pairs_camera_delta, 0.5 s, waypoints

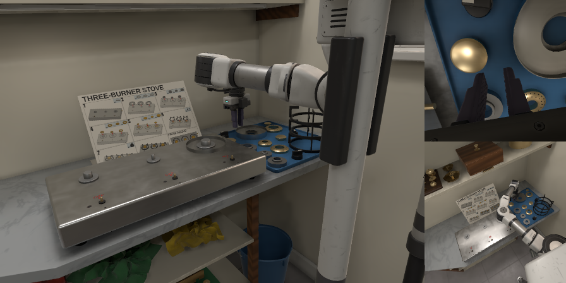R 107 -73 1222, 7 94 34, 76 -27 59, 22. Base. Camera 1269, -6 -94 -35

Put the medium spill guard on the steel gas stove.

position x=+18 y=+15 z=+47 rotation rx=+0.0 ry=-2.0 rz=-0.2 | base forward=+0 left=+0 turn_left=+0.0
